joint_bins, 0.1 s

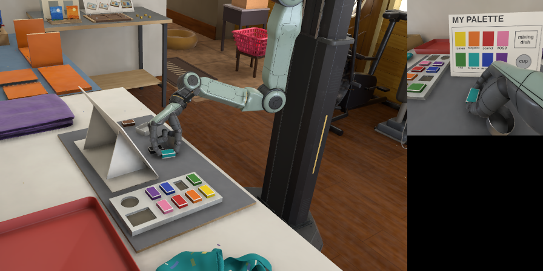R joints 14 -6 116 34 -72 7, 540 54 32, 8 58 -81, 99 -14 0, 24, tips 19 26 148, 20 86 150, 8 52 83, -14 48 74. Torso joints 584. Base. Camera 1016 1057 689, -46 -75 -47, -87 49 6

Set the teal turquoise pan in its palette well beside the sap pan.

124 127 132 122 130 137 21 128 128 128 128 128 128 128 128 128 128 128 128 128 128 128 128
